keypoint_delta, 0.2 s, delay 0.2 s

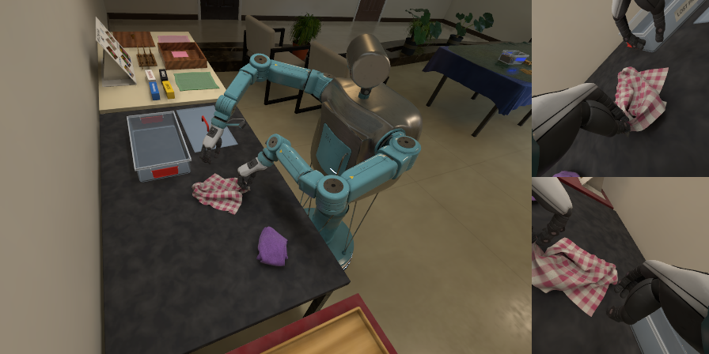R -134 749 860, 1 100 0, -54 1 -84, 29, tips 15 25 124, 21 69 125, 4 69 125. L 14 780 752, 0 100 0, 94 0 35, 0, tips 14 -40 125, 19 -51 126, 3 -49 125. Base. Camera 850, 8 69 72, 99 -12 0

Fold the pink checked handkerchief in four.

R507540484501499506496500499t500500500i500500500m500500501 L500500500504500502496500499t505471487i501517492m501510495 B500500500
